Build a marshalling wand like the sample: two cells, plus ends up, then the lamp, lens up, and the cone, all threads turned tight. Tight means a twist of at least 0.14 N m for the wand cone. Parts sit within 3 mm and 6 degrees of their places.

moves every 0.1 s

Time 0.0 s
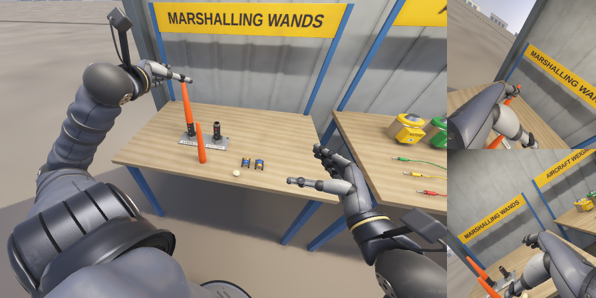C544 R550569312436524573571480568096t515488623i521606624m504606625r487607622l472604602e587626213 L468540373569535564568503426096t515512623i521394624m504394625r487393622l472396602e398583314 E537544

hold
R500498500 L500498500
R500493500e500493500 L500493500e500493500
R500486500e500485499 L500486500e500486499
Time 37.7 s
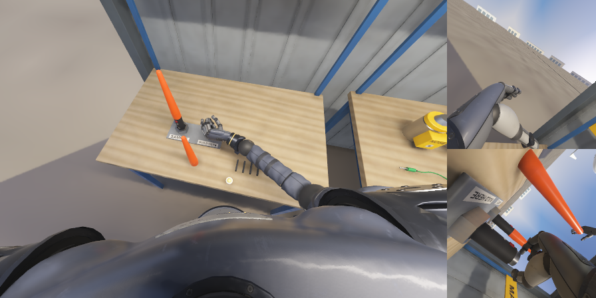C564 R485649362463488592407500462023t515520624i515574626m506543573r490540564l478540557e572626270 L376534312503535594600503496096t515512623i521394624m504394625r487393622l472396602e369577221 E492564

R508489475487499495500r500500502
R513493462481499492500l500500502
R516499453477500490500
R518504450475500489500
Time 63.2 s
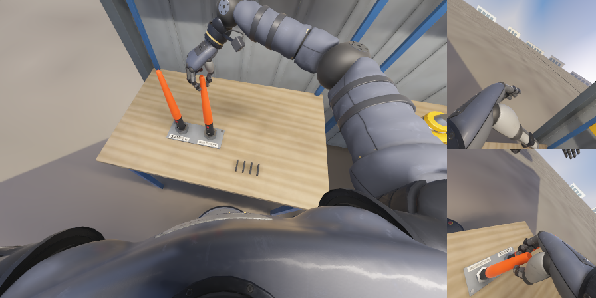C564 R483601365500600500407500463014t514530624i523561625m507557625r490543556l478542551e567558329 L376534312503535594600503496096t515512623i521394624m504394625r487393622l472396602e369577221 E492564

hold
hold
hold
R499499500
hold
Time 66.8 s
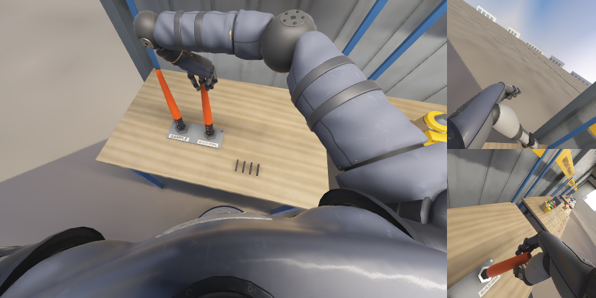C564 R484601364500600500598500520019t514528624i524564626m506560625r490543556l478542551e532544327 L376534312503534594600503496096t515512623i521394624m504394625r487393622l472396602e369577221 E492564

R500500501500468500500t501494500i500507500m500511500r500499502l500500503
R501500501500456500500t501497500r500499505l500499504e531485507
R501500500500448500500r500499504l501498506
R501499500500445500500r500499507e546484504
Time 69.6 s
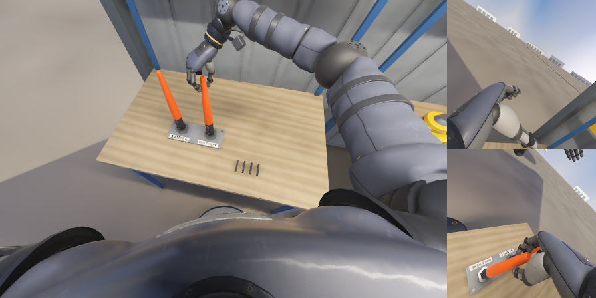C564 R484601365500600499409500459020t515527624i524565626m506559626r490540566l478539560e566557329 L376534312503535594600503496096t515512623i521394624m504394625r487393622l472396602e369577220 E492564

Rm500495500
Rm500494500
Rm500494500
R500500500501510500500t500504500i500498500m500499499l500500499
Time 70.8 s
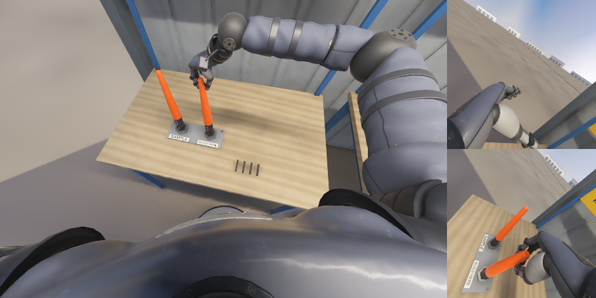C564 R484602365501600500420500560007t513534623i524562625m506549623r490540561l479539555e581551327 L376534312503534594600503496096t515512623i521394624m504394625r487393622l472396602e369577220 E492564

R500500500500544500500t504509497m499498499r500501497l500501498
R500500500500548500500t505510497i498490497m499497499l500501498
R500500500500552500500
R499500500500554500500i498490497m500498500r499501498l500501499
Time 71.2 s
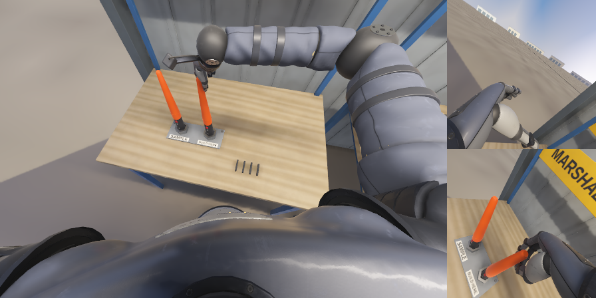C564 R484602364500600500478500598002t515536623i524560625m505546622r490541558l479540552e571551329 L376534312503535594600503496096t515512623i521394624m504394625r487393622l472396602e369577220 E492564

R499500499500554500500l500501499e451501505
R500500498499554499500t499506498i500498500
R500500498499554499500m500498500r500502499l500501499e448492499
R499500498499554499500t497495503i501503502m501504503r500499510l501498508e448477495 Le503500499
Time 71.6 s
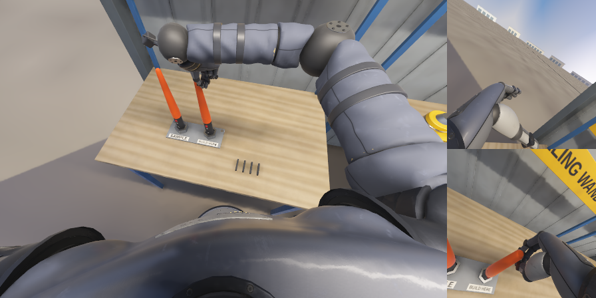C564 R484600364499600500546501589000t517542621i523554623m506547623r490541556l478541551e551548330 L376532312503534594600503496096t515512623i521394624m504394625r487393622l472396602e369575221 E492564

R500500499499552499500t498496503i501501502e453474492
R500500499500544499500t498498503i501499502
R499499499500533499500t499493501i500505501m500512501r500500502l500500502
R500500500500517500500t500484500i500514500m500520500
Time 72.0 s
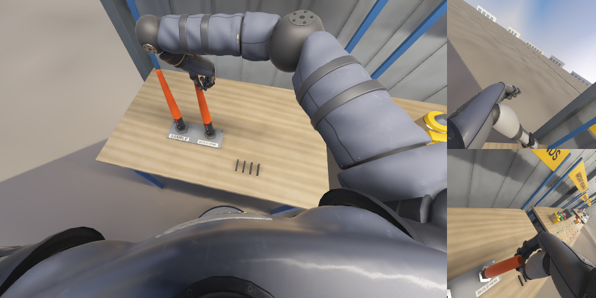C564 R484601364500600500594500533001t515538625i524555626m507552625r490540566l479539559e534545328 L376534312503534594600503496096t515512623i521394624m504394625r487393622l472396602e369577221 E492564

Rt500480499i500515500m500519500
Rt501482499
R500500499499497500500t501488499i500504500m500504500
R499500499499486500500t501499500e510492502
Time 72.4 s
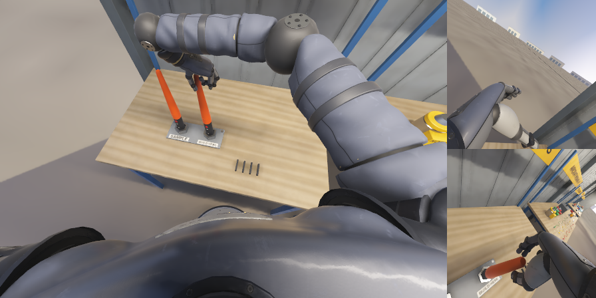C564 R484601364500600500595500530037t515518624i524570626m507571625r490540566l479539559e533545327 L376533312503535594600503496096t515512623i521394624m504394625r487393622l472396602e369577221 E492564

R499500501500472500500t500505501e520483504
R501499501500459500500t500507501e529476505
R502499500500451500500
R502500499500448501500
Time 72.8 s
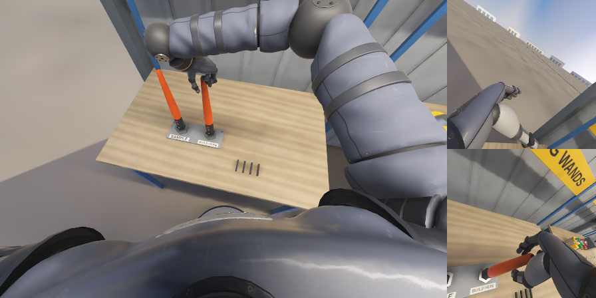C564 R484601364501600500564500577033t515522624i524570626m506571625r490540566l479539559e545537329 L376534312503534594600503496096t515512623i521394624m504394625r487393622l472396602e369577221 E492564

R501500500500447501500
R500500501500447500500
R499500501500447500500e547497497
R499499500500447500500
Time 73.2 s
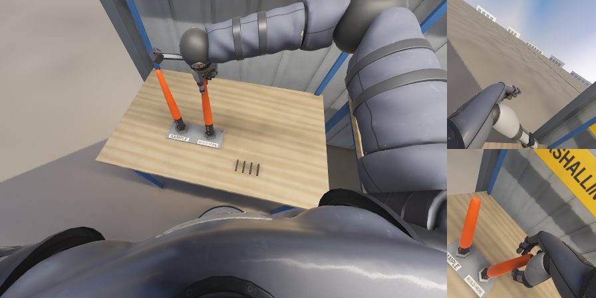C564 R484602364501600500499500600033t515523624i524570626m506571625r490540566l479539559e565536329 L376534312503534594600503496096t515512623i521394624m504394625r487393622l472396602e369577221 E492564

R500499500500449501500
R501500500499455501500e529505495
R501500502500460501500
R500499502500462501500
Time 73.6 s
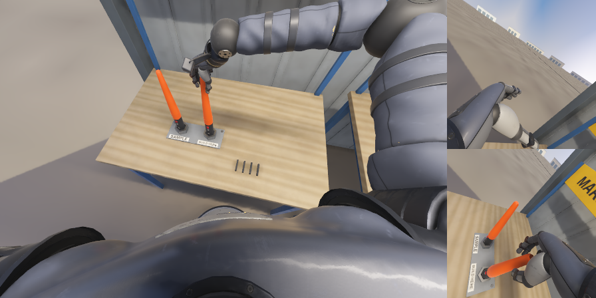C564 R484602364501600500428500569033t515523624i524570626m506571625r490540566l479539559e578538327 L376534312503534594600503496096t515512623i521394624m504394625r487393622l472396602e369577221 E492564

R500500501500464500500
R499500501500465500500
R499500501500463500500t500501500i500498500m500499500e496530503
R500500501500460500500t500506499i500496499m500497499r500500499e488543503
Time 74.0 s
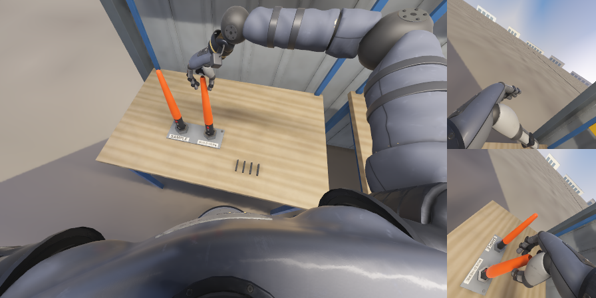C564 R484601364501600501403500523032t515523624i524570626m506571625r490540566l479539559e579546328 L376534312503535594600503496096t515512623i521394624m504394625r487393622l472396602e369577221 E492564

R501501501500458500500t500501500i500498500m500499500r500500501e479546502
R501501500500461500500t500506499i499497499m500497499r500500499
R500501499500466500500t499500500i500499500m499500500r500500501
R499499500500478500500t500505499i500497499m500497499r500500499l500500499
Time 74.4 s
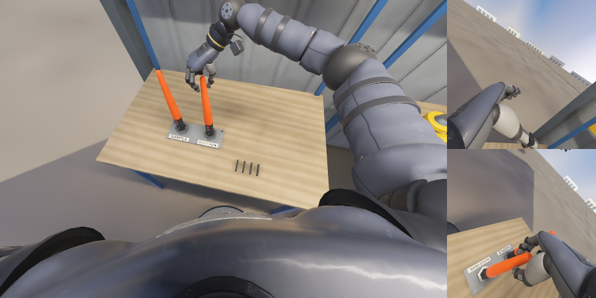C564 R484602364500600500406500466024t515528624i523566625m506568625r490540565l479539559e569559329 L376534312503535594600503496096t515512623i521394624m504394625r487393622l472396602e369577220 E492564

R499500500500490500500t500502501i500497501m500496501r500500501l500500501
Rt500503501i500497501
Rt500502501i500496501m500496501l500500501
R501500500500501500500t500499500i500494500m500495500
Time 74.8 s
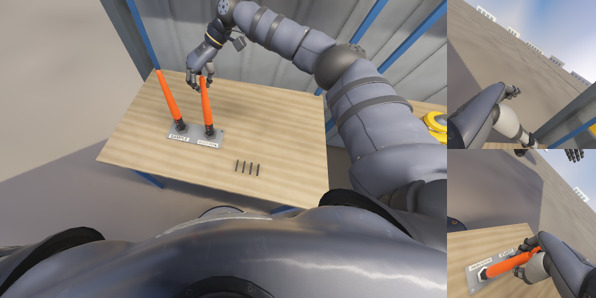C564 R484602364500600500409500458019t515529625i524564626m506564626r490540566l478539560e566559329 L376534312503535594600503496096t515512623i521394624m504394625r487393622l472396602e369577221 E492564

Ri500498499m500494499
Rm500494499
Rm500495500
Rm500496500
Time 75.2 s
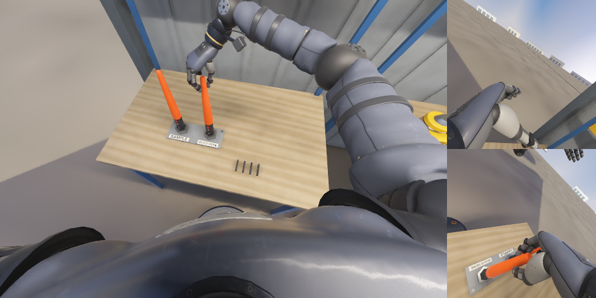C564 R484602364500600500409500459017t515527625i524562625m506558626r490540566l478539560e566559329 L376534312503535594600503496096t515512623i521394624m504394625r487393622l472396602e369577221 E492564

Rt500507499i500498500m500500499r500500499l501500499
R501500500t500510498i499497499m500499498r500500497l501500497
R501501500t500509498
Rt501508498i499496499m500497499r500500497l501500497
Rt501509498i499495499m500496499r500500497l501500497
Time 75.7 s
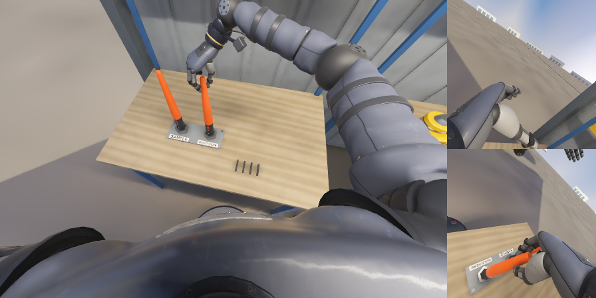C564 R484602364500600500409500459015t515530624i523562625m506559625r490540563l479539557e566559329 L376534312503535594600503496096t515512623i521394624m504394625r487393622l472396602e369577221 E492564

Ri499494498m500495498
Rr500500497l500500498
R500500500500505500500r500500497l500500498
R500500500500517499500t501510497i500495499m499496498l500500498
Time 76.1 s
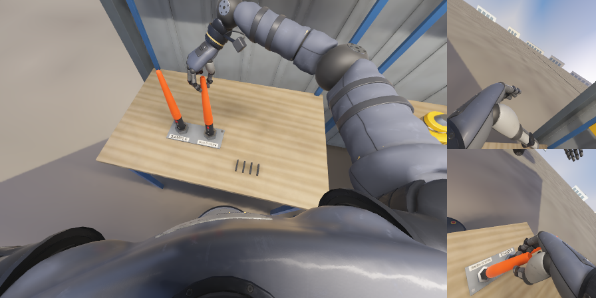C564 R484602364500600500409500460015t515529625i523561625m507558625r490540560l479539554e567559329 L376534312503535594600503496096t515512623i521394624m504394625r487393622l472396602e369577221 E492564

R501500500500530499500r500501497l500501498
R502500500501539500500
R501500500501542501500
R500500499500543501500
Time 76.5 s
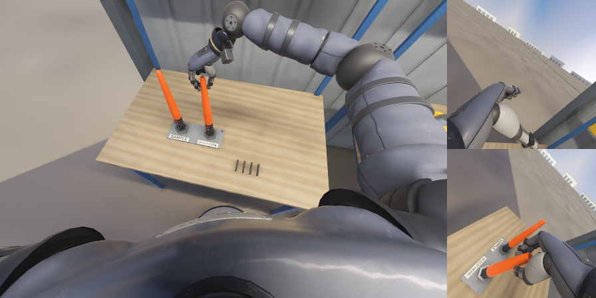C564 R484602365501600501401501513014t514530624i524561625m506558625r490541557l479540552e578557327 L376534312503534594600503496096t515512623i521394624m504394625r487393622l472396602e369577221 E492564

R499500499499542500500t503510497r500501499l500501499
R499500499499542500500t504512497i498493498m500495498
R500500500500543500500t504514497m500494498l500501499
R500500500500545500500r499501499
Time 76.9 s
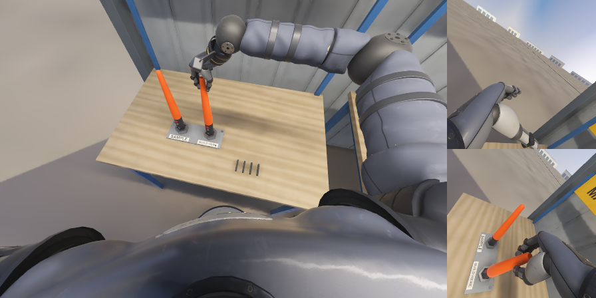C564 R484602364501600500427501569014t514530624i524561625m506557625r490542556l478541551e580552327 L376534312503534594600503496096t515512623i521394624m504394625r487393622l472396602e369577221 E492564

R500501500500548500500
R499501500500552500500t503513496i499492497r499502499
R499501500500554500500
R499501501500554499500
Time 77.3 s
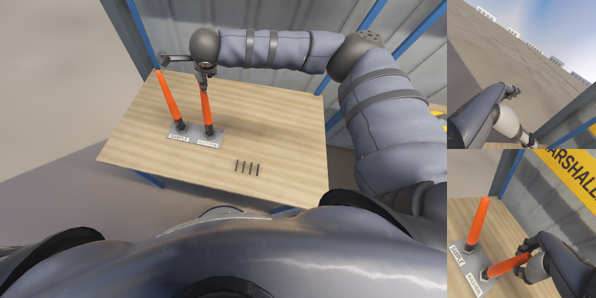C564 R484602364499600500494500600014t514530624i524561625m506557625r489543556l478541551e567553330 L376534312503535594600503496096t515512623i521394624m504394625r487393622l472396602e369577221 E492564

R499501500499554499500e450501502
R499501499499554499500e448486500
R499501499499554499500e448474498
R500501499499553499500e451472493 Le499500499
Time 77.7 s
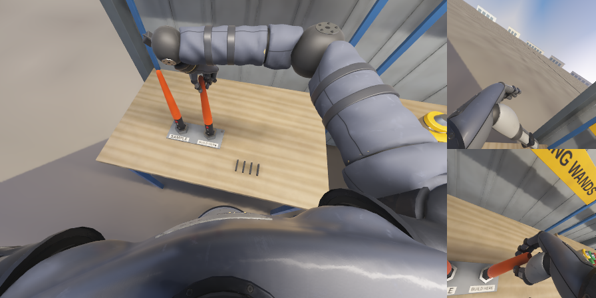C564 R484602364499600500567501574014t514530624i524561625m506557625r489543556l478541551e546548330 L376534312503535594600503496096t515512623i521394624m504394625r487393622l472396602e369577221 E492564

R500500500499546499500e458485492
R500500500500536500500t503511497i499494498m500496498
R500500499500521500500t501504499i499498499m500498499
Rt500499500i500501500m500501500
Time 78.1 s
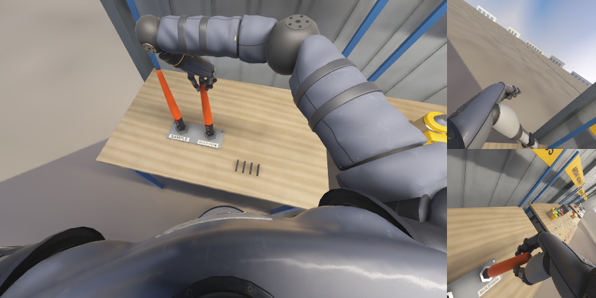C564 R484602364500600500595500532014t514530624i524561625m506557625r489543556l478541551e534546327 L376534312503535594600503496096t515512623i521394624m504394625r487393622l472396602e370577220 E492564

R501500500t500498500i500502500m500502500
Rt500497500i500503500m500503500
R500500500500489500500t500496500i500504500m500504500
R499500500500474500500t501494500i500507500m500511500r500499502l500499501e517490505
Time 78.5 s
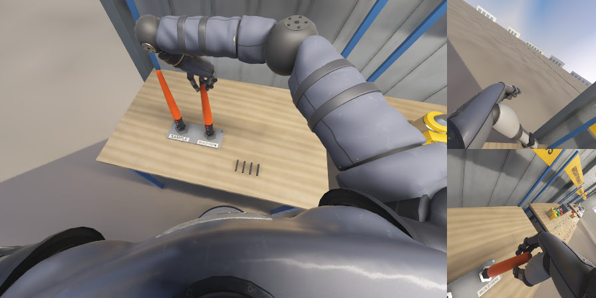C564 R484602364500600500594500535021t514526624i524564625m506560625r489543556l478541551e535546328 L376534312503535594600503496096t515512623i521394624m504394625r487393622l472396602e369577220 E492564

R500500501500461500500t501496500r500498506l501498505e527476505
R501500500499452500500t501498500r500498504l500499504
R502500499499448500500i499502500r500499507l500499503
R501499500500447501500r500499505l500500502
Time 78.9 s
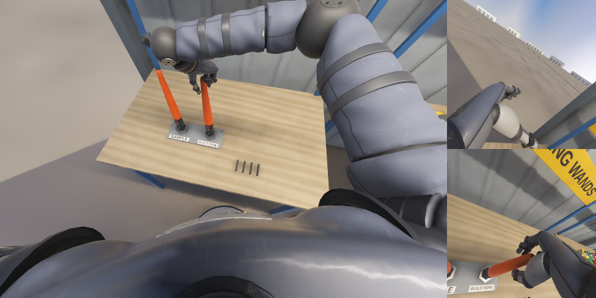C564 R484602364500600499551500586032t515522624i524570625m506570625r490541561l478540555e549538330 L376534312503534594600503496096t515512623i521394624m504394625r487393622l472396602e369577221 E492564

R501500501500447501500r500499505
R501500500500447500500r500500502l501500502e547498498
R500500500500447500500
R500499500500448501500l501500502e540502494
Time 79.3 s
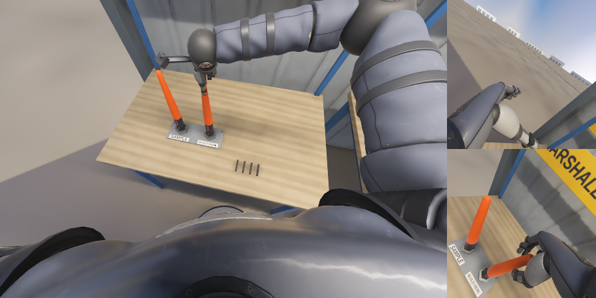C564 R484602364501600500474501596033t515522624i523571625m506570625r490541566l478540557e569537329 L376534312503534594600503496096t515512623i521394624m504394625r487393622l472396602e369577220 E492564

R500499501500453501500
R500499501500459501500l500500502
R500500501499462501500
R500500502500464500500
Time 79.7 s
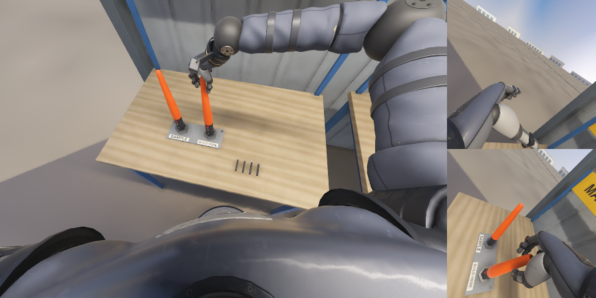C564 R484602364501600500421501561033t515522624i523571625m506570625r490541566l478539559e579539327 L376534312503534594600503496096t515512623i521394624m504394625r487393622l472396602e369577220 E492564

R500500502500465500500
R500500501500464500500t500503500i500498500m500498500e498526502
R500500500500461500500t500505499i500499500m500499500e489540503
R500500500500458500500t500502500i500498500m500498500e478546503
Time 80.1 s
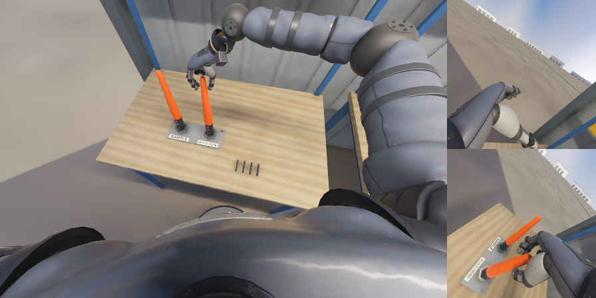C564 R484602364501600500401501511029t515525624i523570625m506569625r490541566l478539559e578551328 L376534312503534594600503496096t515512623i521394624m504394625r487393622l472396602e369577221 E492564

R500501500500460501500t500504499
R500501500500464501500t501508498i500497499m500496499r500500498l501500498
R500500500501475500500t500503500i500496500m500496500r500499500l501500500
R500500499501488499500t500501501
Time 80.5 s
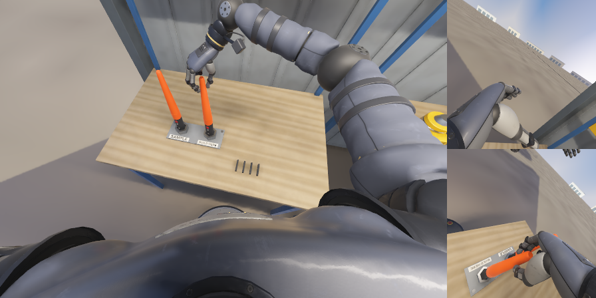C564 R484602364500600500408500461020t516531623i523567624m506566624r490540565l479539558e567559329 L376534312503535594600503496096t515512623i521394624m504394625r487393622l472396602e369577220 E492564

Rt499500501m500497501r500500501
R501500500500500500500t500502501i500497501m500496501
Rt500504500i500496500m500496500
Rt500499500i500495500m500495500
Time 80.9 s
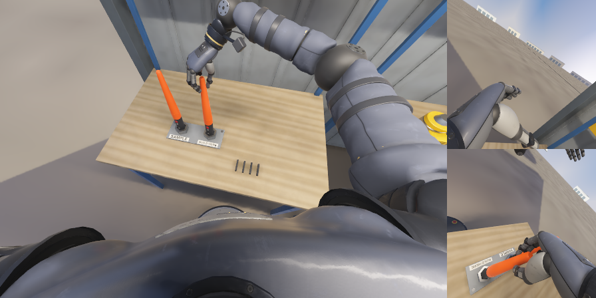C564 R484602364500600500409500459018t515530625i523564626m506562625r490540566l479539559e566559329 L376534312503535594600503496096t515512623i521394624m504394625r487393622l472396602e369577220 E492564

Ri500500499m500495500
Rt500503500i500499500m500500499
R500500500t501510498i500498499m500499499r500500499l500500499
R500500500500509500500t501514497i499495499m500498498r500500497l500500497
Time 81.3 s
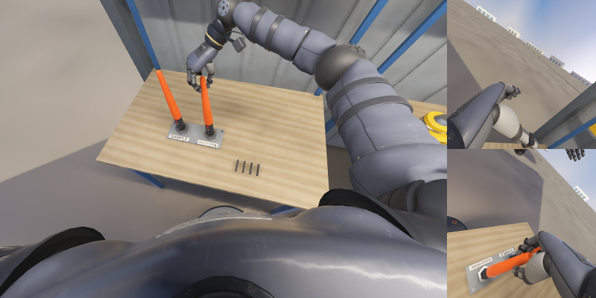C564 R484602364500600500409500459017t515529625i524563625m506560625r490540566l479539559e566559329 L376534312503535594600503496096t515512623i521394624m504394625r487393622l472396602e369577220 E492564

R500500500500522500500t501510498
R501500500500533500500t501510497i499494498m500496498r500500497
R501500500500540500500r500500497l501501498
R501500499500543501500t503511497i499493498m500495498l501501498
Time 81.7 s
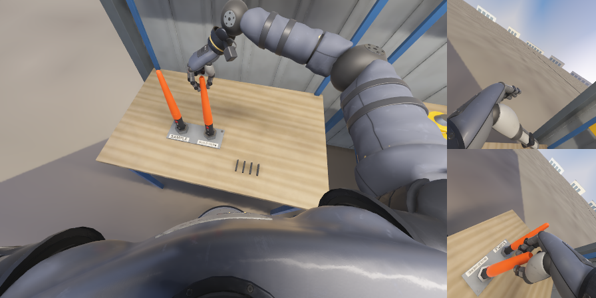C564 R484602365501600500400501502015t514531624i524562625m506560625r490540562l479540556e576558328 L376534312503534594600503496096t515512623i521394624m504394625r487393622l472396602e369577220 E492564

R500500499500542501500r500500497l501501498
R499500499500541500500t504512496r500501497l500500498
R499500500499542500500t504514496i499493498m499494498l500500498e498496501
R500500500500544500500r500501497l500500498
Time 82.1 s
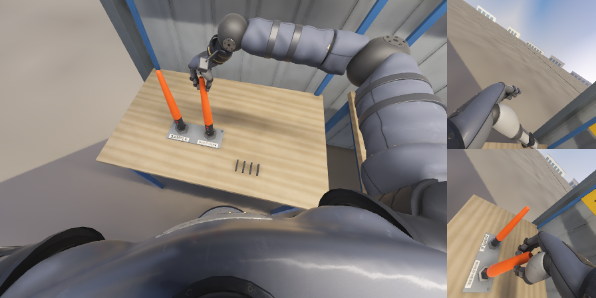C564 R484602364501600500420501560014t514532624i524562625m506560625r490541559l479541553e580554327 L376534312503534594600503496096t515512623i521394624m504394625r487393622l472396602e369577220 E492564

R500500500500546500500i499492498l500501498
R499500500500550500500r500501498
R499500500500553500500e464499507
R499500500500554500500
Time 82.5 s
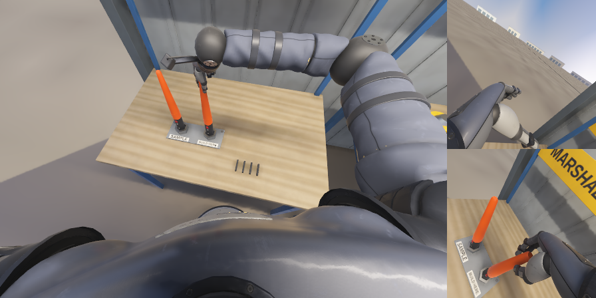C564 R484602364500600499470500596014t514532624i524562625m506559625r490542557l478541551e570554329 L376534312503534594600503496096t515512623i521394624m504394625r487393622l472396602e369577220 E492564

R499500500500554499500t504514496i498492497r500502499e452501504
R499500500499554499500e448496502
R499501500499554499500e450484499
R500501499499554499500e449472496 Le500500499
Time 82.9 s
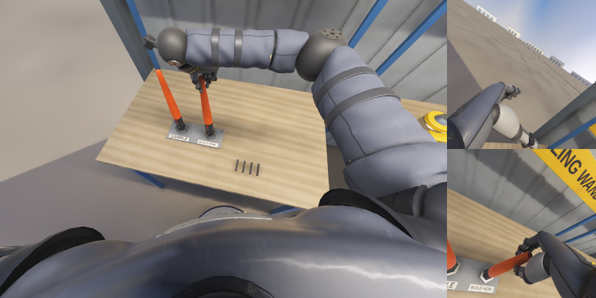C564 R484602364499600500556501583014t514532624i524562625m506559625r490543556l478542551e550551330 L376534312503534594600503496096t515512623i521394624m504394625r487393622l472396602e369577221 E492564

R500500499499551499500e453478493 Le501500500
R500500500500543499500
R500500500500532499500t503509498i499495499m500497499e474501494
R501500500499517500500t501502500i500499500m500499500
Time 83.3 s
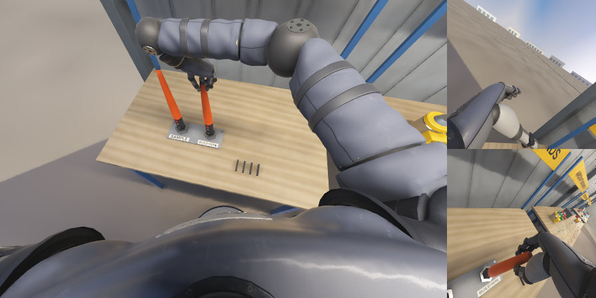C564 R484602364500600500593500537014t514532624i524562625m506559625r490543556l478542551e534547327 L376534312503534594600503496096t515512623i521394624m504394625r487393622l472396602e370577221 E492564

Rt500499500i500501500m500501500
Rt500498500i500502500m500503500
R500500499500496500500t500497500i500504500m500504500
R500500500500484500500t500495500i500505500m500507500r500499501l500500501
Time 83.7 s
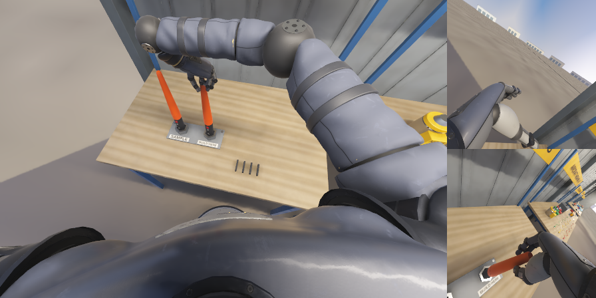C564 R484603364500600500595500531019t514529624i524565625m506562625r490543556l478542551e533547327 L376534312503535594600503496096t515512623i521394624m504394625r487393622l472396602e369578220 E492564

R500500501500470500500t501494500i500507500m500509500r500498504e522483505
R501499501500458500500i499504500r500499503l500498505e530473505
R501499500500451500500r500498506l500499503
R501499499500448500500m501501500r500499504l501497504
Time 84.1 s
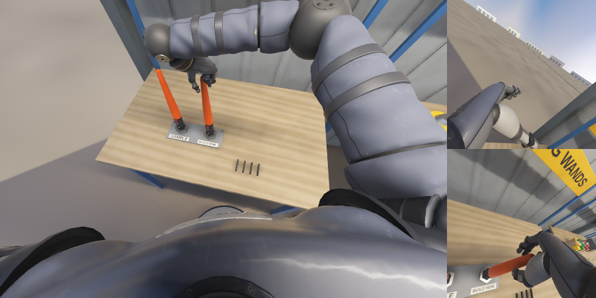C564 R484601364500600500563500578032t515524624i524571625m506571625r490541560l478540555e546538329 L376533312503534594600503496096t515512623i521394624m504394625r487393622l472396602e369576221 E492564

R501499500500447501500r500500504l501499503
R501500500500447501500r499500503l501499503
R500500500500447500500
R500500500500447500500r500500502l500500502e544500495
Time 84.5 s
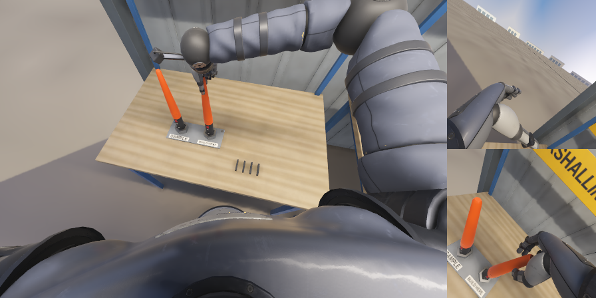C564 R484602364501600500488500599032t515523624i523571625m507571625r490541564l479539558e566537329 L376533312503534594600503496096t515512623i521394624m504394625r487393622l472396602e369577221 E492564

R500500501500449501500r500500502
R500499501500454501500
R500500501500459501500
R500500502499462501500
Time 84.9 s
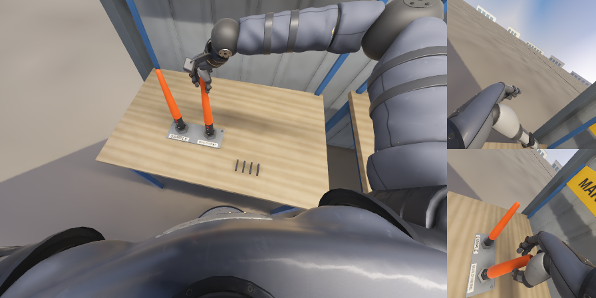C564 R483602364500600500426500568032t515523624i523571625m507571625r490541566l479539560e578539327 L376533312503534594600503496096t515512623i521394624m504394625r487393622l472396602e369577221 E492564

R500500502499463500500
R500499501500464500500
R500500500501463500500t500503500i500499500m500499500e494532502
R500500500500460500500t501507498i500496499m500497499r500500498l500500499e484543503
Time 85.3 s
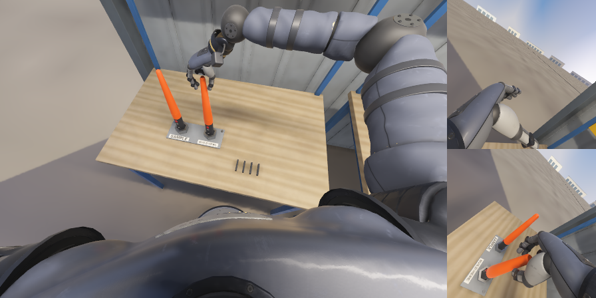C564 R484602364501600500402501520032t515524624i523571625m507571625r490541566l479539560e579549328 L376534312503535594600503496096t515512623i521394624m504394625r487393622l472396602e369577221 E492564

R501501500500458500500t500502500i500499500m500499500r500499500l501500500e474541503
R501502500500461500500t500506499i500497500m500497500r500500499l501500499
R499501500500468500500t500507499i500497500m500497500r500500497l501500497
R499499500500481500500t501512497i499494498m500494498r500500497
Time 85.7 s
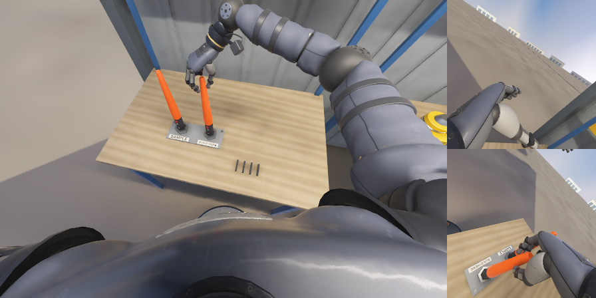C564 R484602364500600500406500465022t515530623i523567625m506568625r490540565l479539558e567560329 L376534312503535594600503496096t515512623i521394624m504394625r487393622l472396602e369577220 E492564

R500499500501493500500t501511497i499494498m500494498r500500497
Ri499494499r500500497l501501497
Ri500494499
Rt500508498r500500497
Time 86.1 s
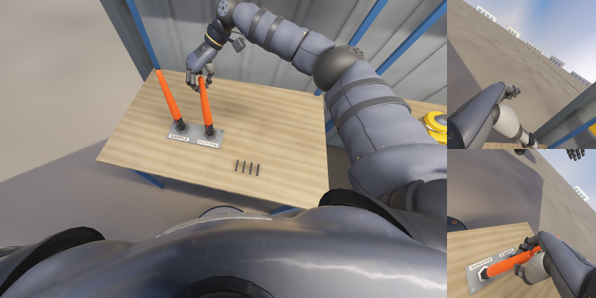C564 R484602364500600500409500459016t516533623i523565625m507564624r490540561l479540555e565560329 L376534312503535594600503496096t515512623i521394624m504394625r487393622l472396602e369577221 E492564

Rt500509498i500494499m499496500r500501497l500500498
Rm499496499l500500498
Rt501510497i499493498r500501498
Rt501511497m500495499r500501498l500501499
